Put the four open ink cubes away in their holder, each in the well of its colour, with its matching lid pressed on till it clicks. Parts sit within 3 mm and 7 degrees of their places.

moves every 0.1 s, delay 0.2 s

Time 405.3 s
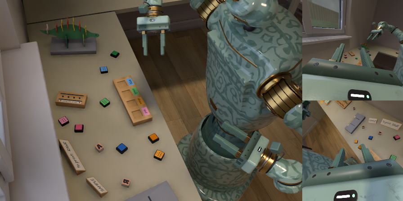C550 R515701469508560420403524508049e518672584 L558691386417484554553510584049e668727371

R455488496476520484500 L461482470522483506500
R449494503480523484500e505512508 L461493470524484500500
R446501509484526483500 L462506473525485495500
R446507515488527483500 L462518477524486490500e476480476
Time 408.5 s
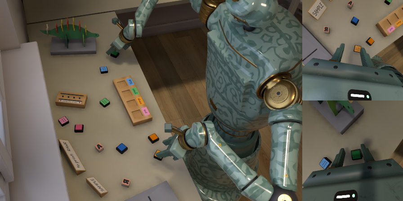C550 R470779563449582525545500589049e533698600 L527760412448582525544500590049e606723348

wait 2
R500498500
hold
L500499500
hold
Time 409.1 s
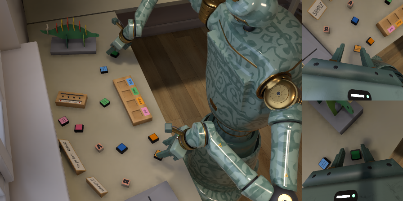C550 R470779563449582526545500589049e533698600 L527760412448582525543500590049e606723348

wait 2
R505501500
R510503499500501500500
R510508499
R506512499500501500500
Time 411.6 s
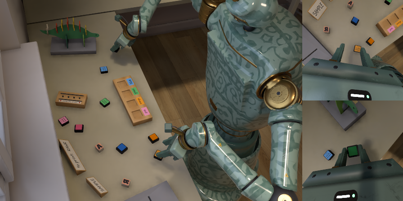C550 R474771559447582520535500594034e538698602 L527760412448582525543500590049e606723348

R517494449500483500500
R518498448500483500500
R518500448500482500500
R517500449500482500500
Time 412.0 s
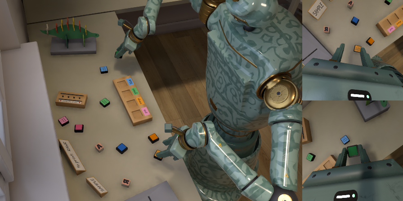C550 R480765538444582506511500599034e533697600 L527760412448582525543500590049e606723348

R518500448499482500500e470499472
R518501448499483500500e469498468
R518502450500483500500
R517506453500484500500
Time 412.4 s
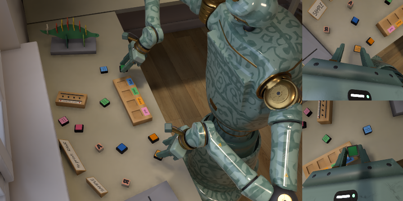C550 R486765516444582491485500599034e520697590 L527760412448582525543500590049e606723348

R515509459499485500500
R511511472499490499500
R506510484500494500500
R503506494500497500500
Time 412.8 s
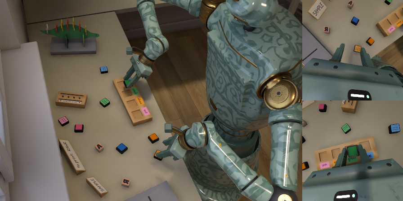C550 R491768497447582479463500593034e508699575 L527760412448582525543500590049e606723348

R501502499
hold
hold
R497505500500501500500
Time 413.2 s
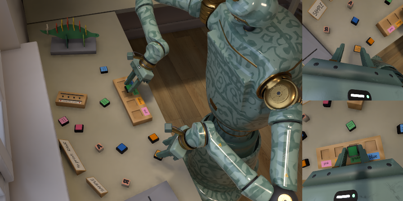C550 R492771494448582477460500592034e506700572 L527760412448582525543500590049e606723348

R494511499
R494514499500501500500
R496514500
R499511500
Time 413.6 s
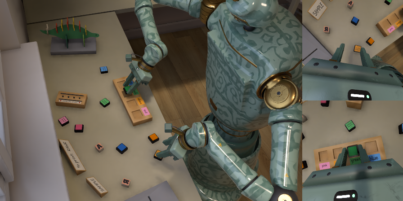C550 R490774494448582478461500592034e506702571 L527760412448582525543500590049e606723348

R500507500
hold
R501501500
hold
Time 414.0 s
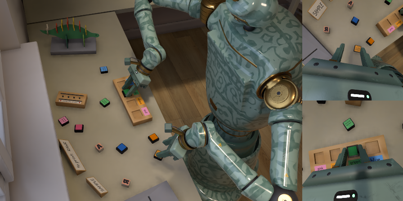C550 R490778494448582478461500592034e506704570 L527760412448582525543500590049e606723348

R500500500
R500500500500500500511
R500499500
hold
R500498500
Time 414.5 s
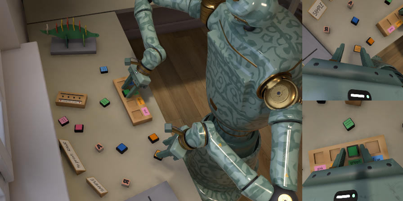C550 R490778494448582478461499592045e506704570 L527760412448582525543500590049e606723348

R500497500
R500490500500501500500e498491500
R498483498500502500503
R489476488500503501500
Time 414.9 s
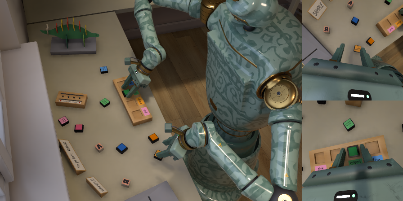C550 R489777494448582478461500592045e506704570 L527760412448582525543500590049e606723348

R479475477499505501500
R472482468499507501500
R468490463500508501500
R466495460500508501500
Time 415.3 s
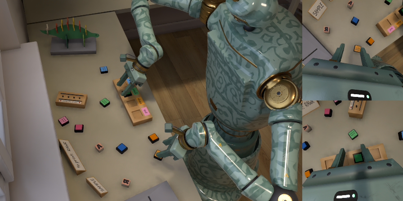C550 R483768488446582481467500594048e503699566 L527760412448582525543500590049e606723348

R466498460499507502500
R466500461499507502500
R465500461499507502500
R466503461499507501500
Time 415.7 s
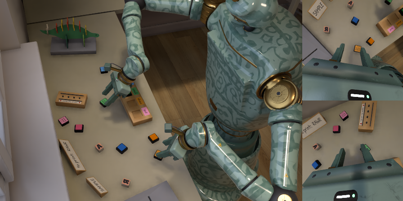C550 R468767472443581487478500597048e497698548 L527760412448582525543500590049e606723348

R467508462499507502500e503508453
R471516467499507502500
R475520472499506502500
R483519481500504501500
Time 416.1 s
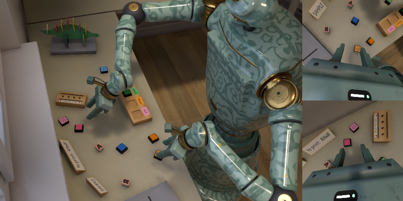C550 R452770456440580493489500599048e496700528 L527760412448582525543500590049e606723348

R490514489500502501500
R496507496
R499503499
hold
